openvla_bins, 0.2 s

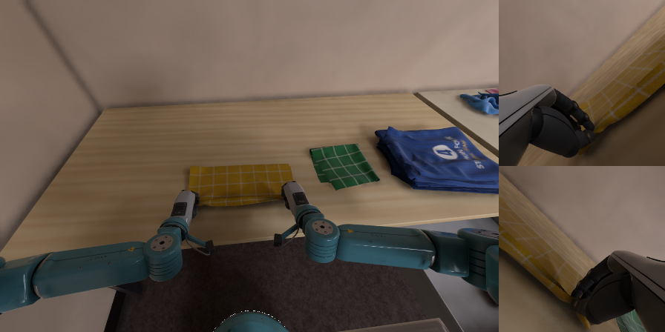R 118 102 614, -5 23 97, -9 -97 23, 0, tips 15 43 123, 20 57 126, 5 55 125. L -173 124 593, -5 23 97, 8 97 -23, 0, tips 19 -44 122, 24 -57 125, 5 -50 123. Base. Head -6 49. Camera 1329, 0 -66 -75

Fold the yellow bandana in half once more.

128 128 127 126 128 128 0 128 128 128 128 128 128 128 128 128 128 128 127 126 128 128 0 128 128 128 128 128 128 128 128 128 128 128 128 128 128
